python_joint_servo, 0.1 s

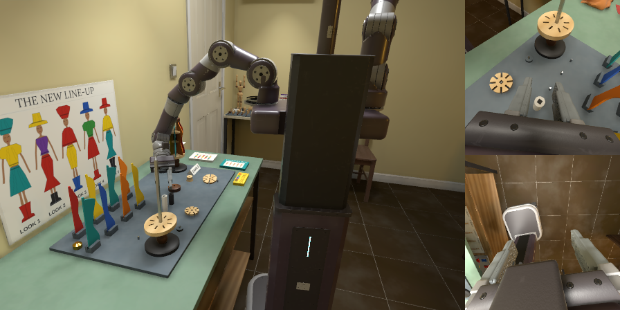R joints 21 8 24 128 0 19 -21, 304 -278 350, 0 0 -100, 0 -100 0, 94. L joints 85 67 53 35 129 -64 154, -67 541 125, -73 -27 -63, -34 94 -1, 36. Torso joints 882. Base. Camera -1003 197 621, 93 8 -35, 10 -99 2
right.servo_j([0.359, 0.147, 0.421, 2.237, 0.003, 0.338, -0.362])
right.gripper.move(0.094)
left.servo_j([1.486, 1.172, 0.923, 0.609, 2.251, -1.122, 2.696])
left.gripper.move(0.036)
torso.move(0.882)
base.move(0.000, 0.000, 0.000)

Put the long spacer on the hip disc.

right.servo_j([0.360, 0.148, 0.421, 2.236, 0.002, 0.338, -0.362])
left.servo_j([1.472, 1.222, 0.889, 0.580, 2.276, -1.129, 2.688])
